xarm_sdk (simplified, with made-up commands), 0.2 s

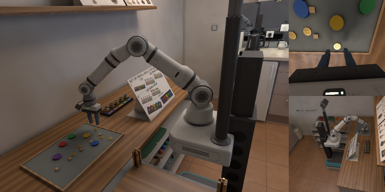R 623 242 61, 0 0 -100, 100 9 0, 39. Base. Camera -135 900 625, 47 -79 -40, -87 -48 -8
arm.set_servo_cartesian([623.0, 242.2, 60.9, -179.9, -0.2, 95.0])
arm.set_gripper_position(298)
base.move(0.0, 0.0, 0.0)

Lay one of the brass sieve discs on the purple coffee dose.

arm.set_servo_cartesian([624.1, 243.2, 49.6, -179.9, -0.2, 91.5])
